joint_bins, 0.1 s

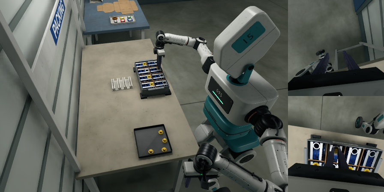R joints 110 110 -96 98 -95 104 -7, 250 -620 108, 0 0 -100, 9 100 0, 14. L joints 87 65 -72 111 94 -105 -58, 412 318 145, 0 0 -100, 97 -25 0, 60. Torso joints 323. Base. Camera 714 596 1038, -19 -69 -70, -96 28 -1

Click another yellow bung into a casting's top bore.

127 129 126 129 128 126 128 1 128 128 128 128 128 128 128 119 128 128 128 128
